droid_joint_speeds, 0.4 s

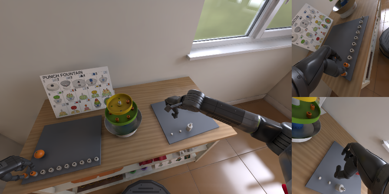R joints 55 45 -70 110 40 -64 45, 474 -138 919, 0 0 -100, 94 35 0, 25, tips 16 19 106, 16 75 107, 6 44 74, -10 41 66, -21 39 60. L joints -39 41 45 91 89 -70 -70, 199 557 821, 0 0 -100, -86 51 0, 14, tips 15 -27 125, 15 -67 126, 7 -44 74, -10 -40 66, -21 -39 60. Torso joints 367. Base. Head 0 46. Camera 72 1 1460, 69 0 -72, 0 -100 0

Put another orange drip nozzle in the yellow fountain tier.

[0.00, 0.00, 0.00, 0.00, 0.00, 0.00, 0.00, 0.73, 0.000, 0.000, 0.000, 0.000, 0.000, 0.000, 0.000, 0.000, 0.000, 0.000, 0.000, 0.000, 0.000, 0.000, 0.000, 0.00, 0.00, -0.01, 0.01, -0.01, 0.01, 0.01, 0.86, 0.000, 0.000, 0.000, 0.000, 0.000, 0.000, 0.000, 0.000, 0.000, 0.000, 0.000, 0.000, 0.000, 0.000, 0.000, 0.000, 0.000, 0.000, 0.000, 0.00, 0.00]
